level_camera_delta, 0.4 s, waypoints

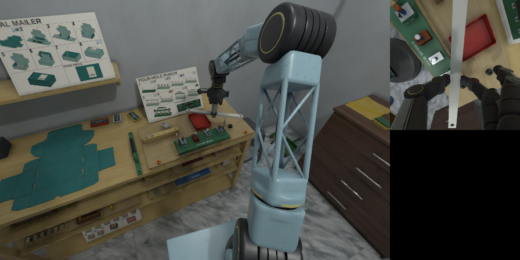R 113 661 798, 0 100 4, 17 -4 98, 17, tips 0 -21 175, 30 95 176, 0 19 178, -30 96 176. Camera 1635, 0 71 70, 100 0 0

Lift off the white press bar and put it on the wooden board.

R560516563500562500485t500522490i500501500m500464482r500498500
